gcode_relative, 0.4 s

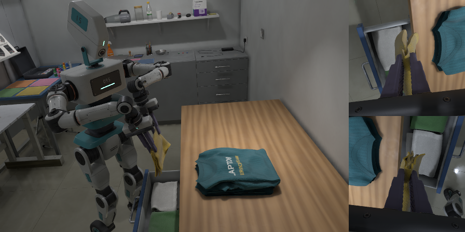R 598 -157 1022, 17 28 -94, -80 -52 -30, 11. L 509 -28 1023, 32 7 -94, 77 56 30, 12. Base. Camera 1357 -878 1697, -58 68 -44, 79 61 -9

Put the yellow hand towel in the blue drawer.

T1 G91 G1 X14.9 Y-17.5 Z-36.3 A0.0 B0.0 C0.0 S6.5
T2 G91 G1 X15.1 Y-17.5 Z-35.7 A0.0 B-0.1 C-0.1 S6.6
